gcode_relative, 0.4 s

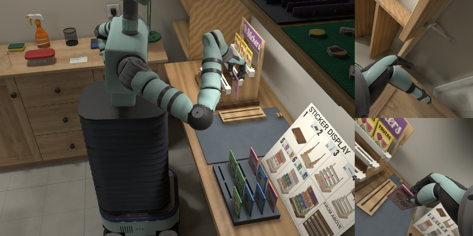R 455 -180 1119, 6 1 -100, 99 16 6, 1, tips 12 31 105, 18 45 106, 4 44 105. L 66 376 729, 47 33 -82, -67 -47 -57, 81, tips 13 10 103, 18 -89 104, 3 -90 105. Base. Camera 170 -1352 1844, 3 79 -62, 100 -5 -1

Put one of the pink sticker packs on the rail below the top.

T1 G91 G1 X10.2 Y94.1 Z5.6 A-0.1 B0.1 C0.6 S0.4
T2 G91 G1 X0.1 Y0.3 Z-0.2
